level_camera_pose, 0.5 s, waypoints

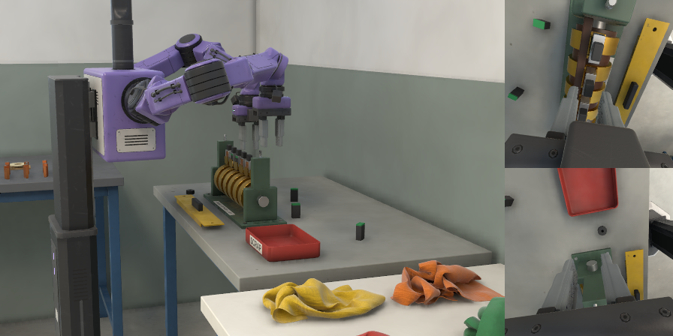R 52 274 1958, 0 100 0, -95 0 -31, 33. L -9 315 2181, 0 100 0, -95 0 -31, 30. Base. Camera 1356, 0 17 98, 100 0 0
R513568740500600500405500469033 L498579795500600500405500469030 B500500500

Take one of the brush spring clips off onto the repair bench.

L498586795500600500405500470030
